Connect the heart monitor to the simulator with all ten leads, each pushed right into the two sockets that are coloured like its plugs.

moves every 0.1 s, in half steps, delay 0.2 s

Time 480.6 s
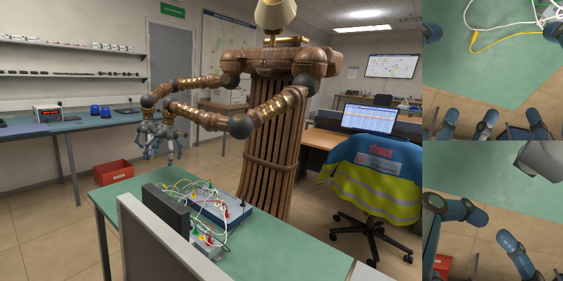C518 R415620557500600500407500464022t500479663i644500659m500521663r356500659e433531658 L443613520481597486551498414167t500594679i592500679m500407679r409500679e538554464

R563544434500470500500e482536436 L557478454478514524500t500493500i489500500m500511500r512500500
R562544436499470502500e483530431 L555480453478512524500t500492500i489500500m500511500r512500500
R562546436499472502500e485530431 L556480451480512524500t500492500i489500500m500512500r512500500
R561548438500472500500e489534428 L556478451480512524500t500491500i488500500m498512500r512500500
R560552439500470500500e493536425 L556478451478512524500t500491500i488500500m496511500r512500500
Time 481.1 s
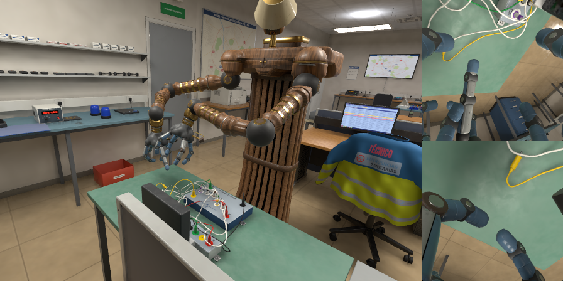C518 R431633539500600500420500440022t500479663i644501659m500521663r356500659e428539641 L457607506456585472542491410140t500584679i576500679m504424679r427500679e555554446

R549560447500470500500e497536435 L558480452478512524500t500490500i488500500m499512500r512500500
R539568457500474500500e502538442 L555480453479512525500t500491500i488500500m500512500r512500500
R526568473497482501500e507538463 L555482453479512525500t500490500i488500500m500512500r512500500
R515558490497492501500e509532480 L556480451479512527500t500489500i488500500m500512500r512500500
R504532500 L556480451479512527500t500488500i487500500m500512500r512500500
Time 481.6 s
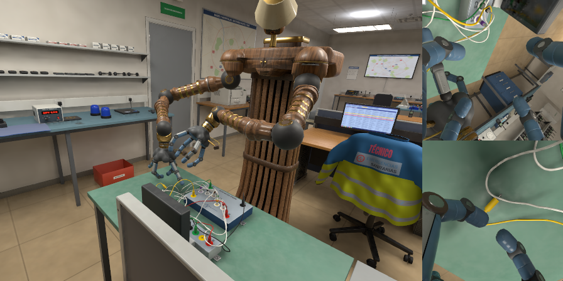C518 R443651526500600501437501422022t500479663i644500659m500521663r356500659e428549624 L471601492434565463534482408109t500569679i558500679m500441679r444500679e575550432

L557480454478512524500t500487500i487500500m500513500r512500500
L556480451478512524500t500487500i487500500m500513500r512500500
L554482450479512525500t500487500i487500500m500513500r513500500e592470468
L551484452480510524500t500487500i487500500m500513500r513500500e589474473
L544486460484508521500t500487500i492500500m500512500r506500500e576478482
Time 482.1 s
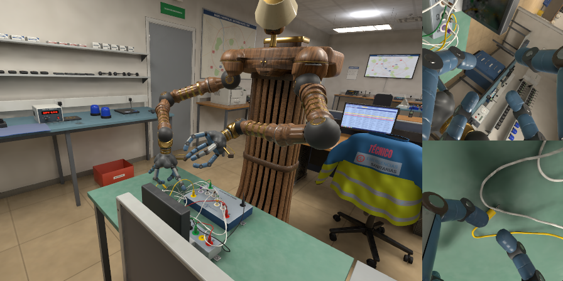C518 R444655526500600500438500422022t500479663i644500659m500521663r356500659e429551624 L485595479417539461528470409071t500550679i540500679m500459679r461500679e600544422

L529492477491506513500t500486499i493500499m500506499r506500499e548486492
Lt500487499m500505499
L500498500t500494497i488500496m500510496r512500496
Lt500499500i498500500m500502500r501500500
Lt500499500i498500499m500502499r502500499
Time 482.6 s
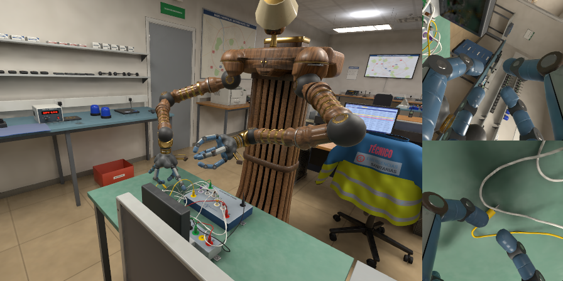C518 R444655526500600500438500422022t500479663i644500659m500521663r356500659e429551624 L491593473411528463527466410039t500531678i528500678m500472678r472500678e611541420

R503498499 Lt500490497i490500495m500510495r510500495
Lt500500501i503500501m500497501r497500501
R504498497 Lt500500501i500500501m500500501r500500501
Li508500504m500492504r492500504
Lm500496502
